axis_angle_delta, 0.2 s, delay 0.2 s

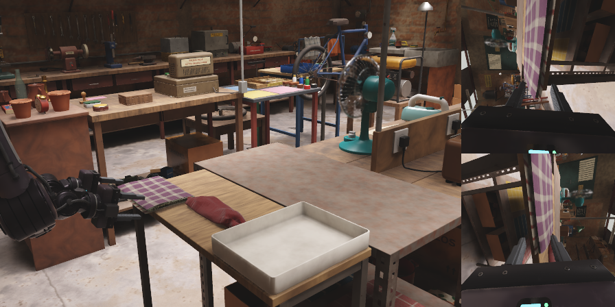R 461 -72 13, 95 0 -31, 31 0 95, 48. L 462 83 14, 95 0 -30, -30 -1 -95, 49. Base. Camera 22 -1152 526, 55 78 -30, 81 -59 -3

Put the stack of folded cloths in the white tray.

right position: 1.8 0.0 0.0; rotation: -0.27 0.45 0.85 0.1
left position: 1.7 0.0 0.0; rotation: -0.64 0.70 -0.32 0.1
